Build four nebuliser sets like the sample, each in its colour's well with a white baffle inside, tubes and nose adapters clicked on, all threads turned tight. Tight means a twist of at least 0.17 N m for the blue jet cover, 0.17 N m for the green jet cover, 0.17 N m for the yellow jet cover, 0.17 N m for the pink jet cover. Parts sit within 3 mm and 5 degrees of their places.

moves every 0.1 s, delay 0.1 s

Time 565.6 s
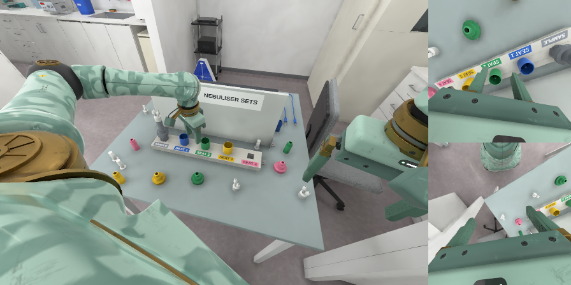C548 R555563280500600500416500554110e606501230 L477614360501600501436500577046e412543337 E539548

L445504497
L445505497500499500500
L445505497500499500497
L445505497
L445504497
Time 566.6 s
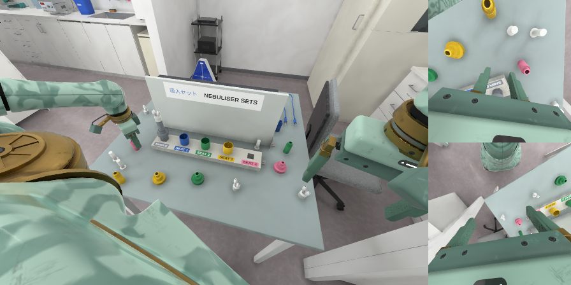C548 R555563280500600500416500554110e606501231 L420618357500600500434500576039e382533305 E539548

L446504497500499500496e491496477
R500500499 L448504497e493499481
L453505497e495501486
L467510498e498503495
L482514499e500504500
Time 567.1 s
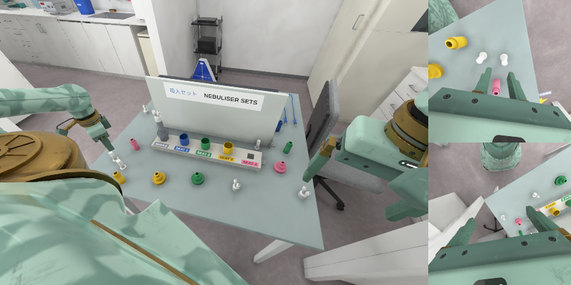C548 R555564280500600500416500554110e606501230 L394622356501600500434501575035e378533295 E539548

L493511500
L498505500
hold
L501500500
hold
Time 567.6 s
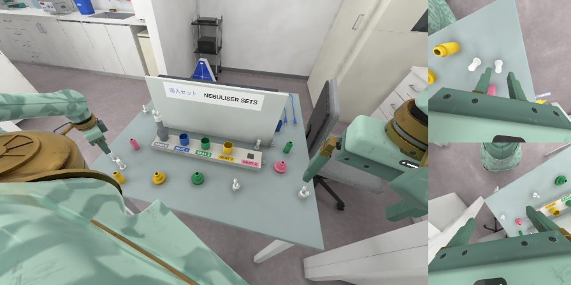C548 R555563280500600500416500554110e606501230 L391625356501600500434500575035e378534295 E539548

hold
hold
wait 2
L502509500500500501496
L503517500500499501492
L503519500
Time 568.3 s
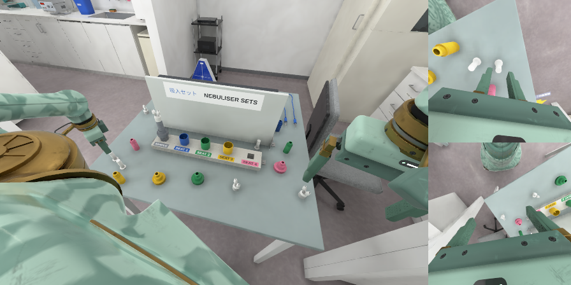C548 R555563280500600500416500554110e606501231 L391627356500600500434500575031e379534296 E539548

L501516500501500500500
L500510500
hold
hold
L500499499500500500485
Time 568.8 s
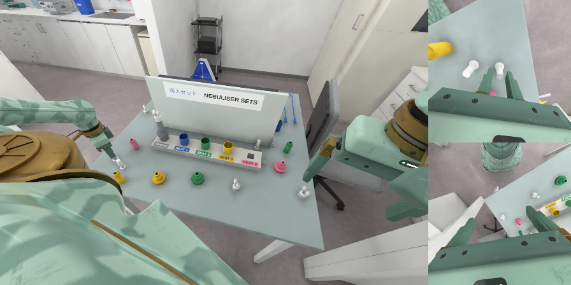C548 R555563280500600500416500554110e606501230 L392634356500600500433499575027e380535299 E539548

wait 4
L500499500500500500497
hold
hold
hold
L501491500
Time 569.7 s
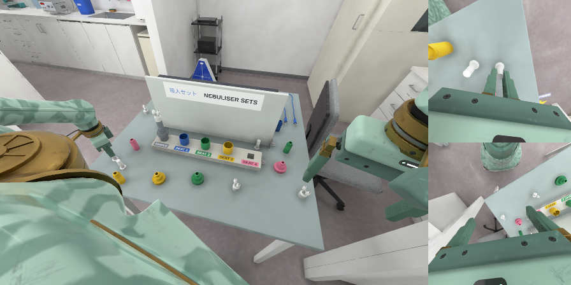C548 R555563280500600500416500554110e606501230 L392633356500600500433499575014e380535299 E539548

L504482499
L516478499
L530479498e499497497
L543482499e502499505
L550485499e504499511
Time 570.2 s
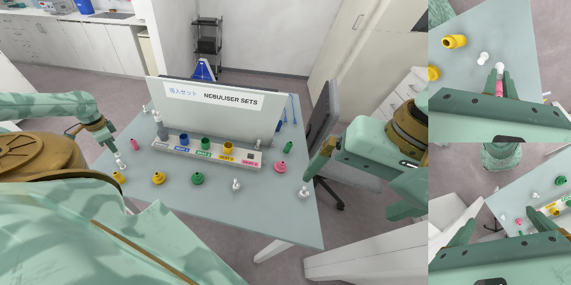C548 R555563280500600500416500554110e606501230 L401625356499600501433499575014e379533297 E539548

L552487498e507500517
L553487498e509502520
L553488498e511504523
L553487499499500499500e512506524
L553487498
